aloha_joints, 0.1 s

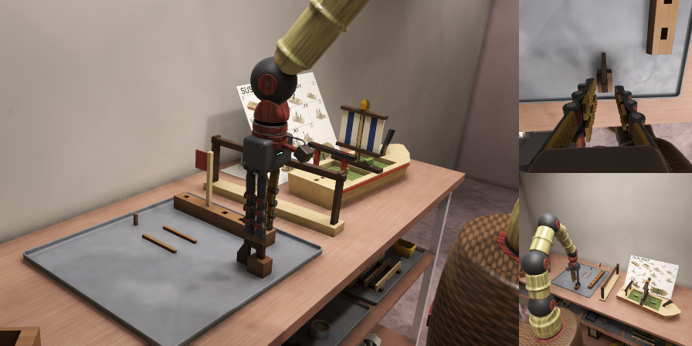R joints -10 11 36 98 -1 35 20, 531 90 113, 0 -1 -100, -16 -99 1, 28. Torso joints 253. Camera 133 919 562, 42 -84 -35, -88 -47 8
[-0.180, 0.186, 0.630, 1.714, -0.012, 0.610, 0.348, 0.21, 0.253]

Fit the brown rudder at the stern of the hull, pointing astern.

[-0.180, 0.196, 0.635, 1.709, -0.013, 0.599, 0.349, 0.21, 0.253]
